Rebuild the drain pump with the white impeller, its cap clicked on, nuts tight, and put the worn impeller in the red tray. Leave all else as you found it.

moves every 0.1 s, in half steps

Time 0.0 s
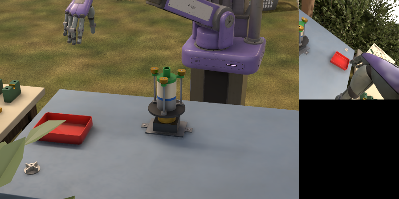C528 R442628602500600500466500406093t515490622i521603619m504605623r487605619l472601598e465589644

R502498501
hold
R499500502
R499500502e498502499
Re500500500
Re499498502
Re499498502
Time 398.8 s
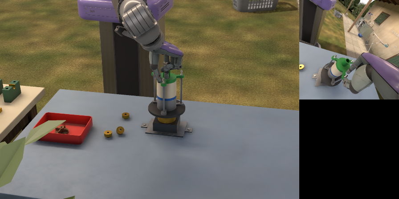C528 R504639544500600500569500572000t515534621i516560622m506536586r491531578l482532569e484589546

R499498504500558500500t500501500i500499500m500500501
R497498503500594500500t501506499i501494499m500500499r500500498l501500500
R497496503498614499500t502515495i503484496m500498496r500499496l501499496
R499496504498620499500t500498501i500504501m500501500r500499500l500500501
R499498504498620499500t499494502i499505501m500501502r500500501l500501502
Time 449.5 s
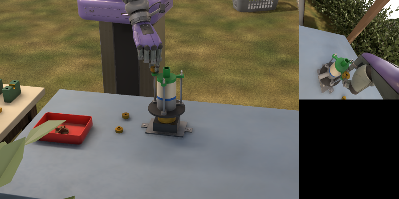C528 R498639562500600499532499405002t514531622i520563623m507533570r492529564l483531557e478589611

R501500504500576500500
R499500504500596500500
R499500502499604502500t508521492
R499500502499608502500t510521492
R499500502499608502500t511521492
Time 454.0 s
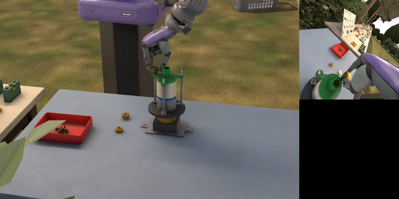C528 R498639562499600500400499509004t516530622i516565623m507533570r492528564l483531556e515589586

R498498501500466500500t499500500i501500500
R498498501501424498500t500500499i501501500
R498498501501394498500t500500499i500501500
R499498504498382499500t500499499i500502500
R499498504498382499500t500497500i500504501
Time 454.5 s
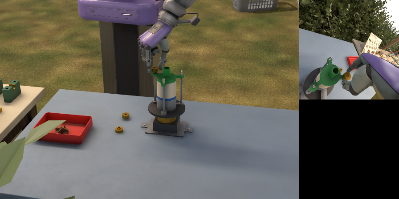C528 R498640562499600501422500438007t516527622i517567623m507532571r492527566l483531556e508589602

R499498504498382499500t500497500i500504500
R498498501499380498500m500501503r500501503l500499504
R499498502499380498500t500498500i499501500m500502506r500502505l499500504
R498496501497382497500t500504500i499495499m499505515r499504512l499501514
R498496501497382497500t499505500i499493499m499504513
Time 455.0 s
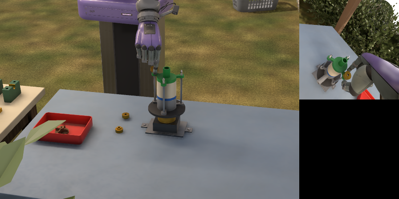C528 R498640562499600501515501401010t516526622i516567623m506535581r492530574l482531565e486589613

R498496501497404497500
R498496499497446497500t499504500i499502500l500501503
R499496502499480498500t500501500i500502500
Rt501507498i501493499m500499499r500499498l500500499
R498498501501506498500t501514495i502484497m501498496r500499496l501499497
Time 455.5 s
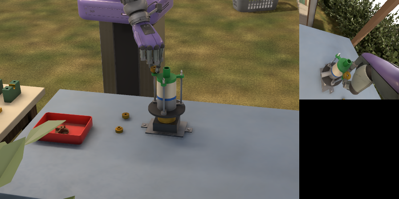C528 R498639562500600499547500412006t515530622i515566623m506536586r491531578l482532570e476589610

R498498501500514500500i502485497l502499496
R499498502500540500500t501507498i501493499m500498496r500499496l502500496
R499500502500578500500m500498496r500499496l502500496
R499500502500606500500t501508497i501492498m500498496r500499496l501499496
R499498502499618502500t502510497i502490498m500499496r500499496l501499496
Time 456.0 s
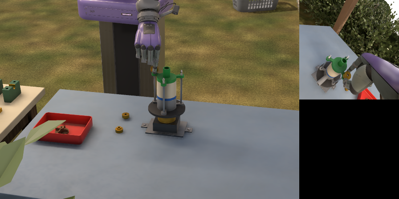C528 R498640562500600500501500400003t514531621i515565623m507533580r491530573l484531564e486589614

R498498501499618502500t503511496i502487497m500499496r500499496l500499496
R498498501499618502500t503513496i502485497m500499496r500499496
R498498499499620502500t503515495i502483496m500499496r500499496l500500498
R498498499501620502500t503518494i502482495m500499496r500499496l501501498
R498498501501620502500t503518493m500500496r500500496
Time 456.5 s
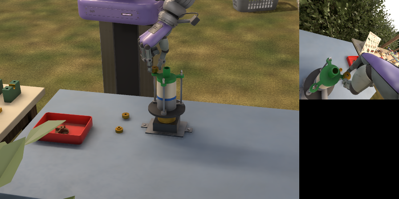C528 R498640562500600500414500449002t514531621i516564622m507532574r492529568l483530559e508589602

R498498501502620501500r500500496l500501499
R498498501501590502500t502510497i502492498m500500499r500500499
Rt499500500i501500500m500500502r500500502l500499501
R498498501502482501500t500499500i500501500r500500502
R498498501502428499500
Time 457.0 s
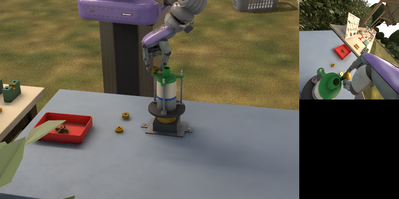C528 R498640562500600500400500494005t514529622i516565622m507532574r492529568l483530558e514589588

R499498502500394500500t501500500i499501500
R499498504500382500500t500500499
R499498504500380500500t500496500i500505501m500500501l500500501
R498498501498382499500i500506501m500502506r500501503l500500504
R498498501499380498500i500504500m500502507r500502506l499501507
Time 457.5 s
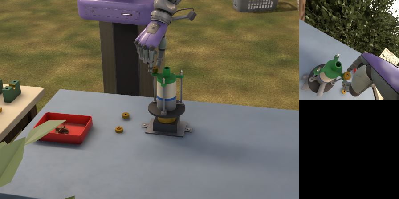C528 R498640562499600501444500417011t514526622i516570623m507532576r492529569l483530559e500589609

R497498503499380498500t501499500m500501505r500502506
R498496501499380498500t501504500i500494499m499503508r499502507l499503509
R498496501497382497500t501505500i500496500
R498496499497404497500i500496500
R498496499497444497500t500504500i500504500m500501502l500500502
